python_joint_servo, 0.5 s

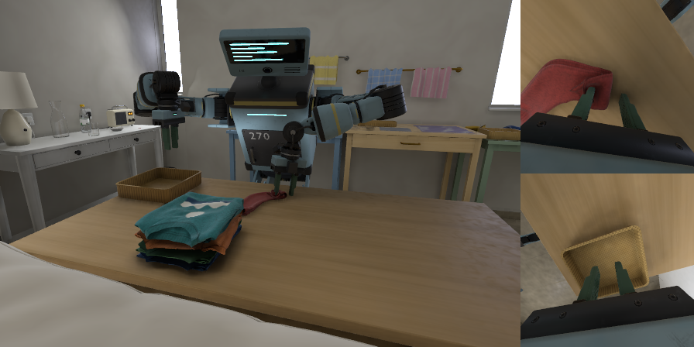R joints 129 47 -78 102 96 -105 -28, 517 -244 174, 0 -1 -100, 100 -10 0, 28. L joints 135 41 -113 124 85 -65 116, 439 137 18, 8 -12 -99, -53 83 -15, 45. Torso joints 301. Base. Camera 1383 343 354, -92 -28 -27, -29 96 0
right.servo_j([2.247, 0.817, -1.364, 1.788, 1.683, -1.827, -0.484])
right.gripper.move(0.028)
left.servo_j([2.361, 0.708, -1.971, 2.159, 1.478, -1.129, 2.017])
left.gripper.move(0.045)
torso.move(0.301)
base.move(0.000, 0.000, 0.000)

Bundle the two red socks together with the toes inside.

right.servo_j([2.247, 0.817, -1.364, 1.787, 1.683, -1.827, -0.484])
left.servo_j([2.355, 0.695, -1.967, 2.148, 1.475, -1.126, 2.022])
left.gripper.move(0.030)
